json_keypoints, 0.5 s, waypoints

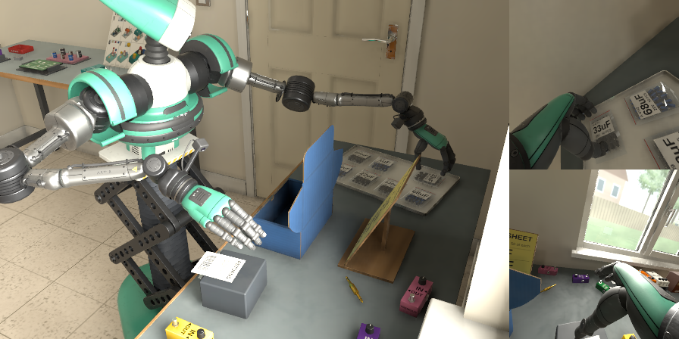R 577 -261 989, 45 34 -82, 89 -26 38, 96, tips 15 -12 123, 21 106 124, 4 106 125, -13 107 122, -28 104 102. L 717 451 848, 4 0 -100, -99 -10 -4, 57, tips 15 -11 124, 21 -83 126, 4 -83 125, -12 -84 122, -28 -86 109. Base. Camera 1118 -869 1598, -56 67 -49, 78 62 -4
{"right": {"points": [522.4, -302.1, 1087.5, 525.2, -246.0, 966.6, 628.3, -275.6, 1011.0], "thumb": [15.0, -12.1, 123.0], "index": [21.1, 105.7, 124.2], "middle": [4.0, 106.4, 125.3], "ring": [-12.5, 106.8, 121.6], "little": [-28.2, 104.4, 102.2]}, "left": {"points": [711.5, 450.2, 968.0, 678.3, 446.8, 846.4, 755.2, 454.9, 849.8], "thumb": [15.2, -10.8, 124.4], "index": [20.9, -83.0, 125.6], "middle": [4.1, -83.5, 125.4], "ring": [-12.4, -83.9, 121.6], "little": [-27.8, -85.9, 109.0]}, "base": [0.0, 0.0, 0.000]}

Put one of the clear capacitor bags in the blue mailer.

{"right": {"points": [522.3, -302.2, 1087.5, 525.2, -246.1, 966.6, 628.2, -275.7, 1011.0], "thumb": [14.9, -12.0, 123.1], "index": [21.1, 105.6, 124.3], "middle": [3.9, 106.3, 125.3], "ring": [-12.6, 106.7, 121.6], "little": [-28.2, 104.3, 102.2]}, "left": {"points": [711.0, 450.1, 941.1, 679.4, 447.5, 819.6, 753.0, 453.9, 822.8], "thumb": [15.2, -13.7, 124.4], "index": [20.9, -80.0, 125.6], "middle": [4.1, -80.5, 125.4], "ring": [-12.4, -80.9, 121.6], "little": [-27.8, -81.9, 108.9]}, "base": [0.0, -0.2, 0.000]}
